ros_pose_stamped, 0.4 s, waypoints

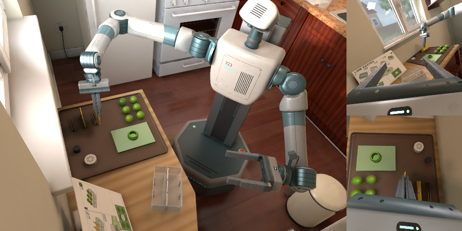R 601 -471 102, 29 30 -91, 72 -70 0, 2. L 608 161 263, 36 -93 -7, -90 -33 -29, 128. Base. Camera 1144 147 1041, -60 -26 -75, -51 85 11
right_pose: {position: {x: 0.6011, y: -0.4709, z: 0.1019}, orientation: {x: -0.900, y: -0.381, z: -0.195, w: 0.082}}
right_gripper: {position: 0.0017}
left_pose: {position: {x: 0.6077, y: 0.1606, z: 0.2627}, orientation: {x: 0.538, y: -0.497, z: 0.612, w: 0.297}}
left_gripper: {position: 0.1280}
base: {forward: 0.0000, left: 0.0000, turn_left: 0.000}

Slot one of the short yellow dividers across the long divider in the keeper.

right_pose: {position: {x: 0.6224, y: -0.3640, z: 0.1151}, orientation: {x: -0.965, y: -0.157, z: -0.209, w: 0.037}}
right_gripper: {position: 0.0004}
left_pose: {position: {x: 0.6077, y: 0.1608, z: 0.2627}, orientation: {x: 0.538, y: -0.497, z: 0.612, w: 0.297}}
